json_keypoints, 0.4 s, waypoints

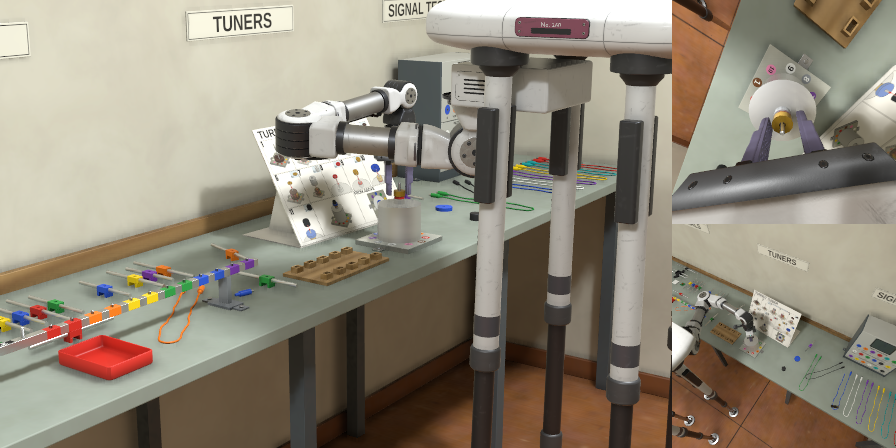R 552 -201 129, 0 1 -100, 70 71 0, 35. Base. Camera -783 1833 659, 58 -78 -24, -80 -60 -1
{"arm": {"points": [552.4, -202.0, 249.0, 533.2, -220.9, 128.9, 571.8, -181.8, 129.1]}, "base": [0.0, 0.0, 0.000]}

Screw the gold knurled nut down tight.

{"arm": {"points": [552.6, -202.2, 249.0, 556.2, -228.9, 128.8, 548.4, -174.5, 129.1]}}
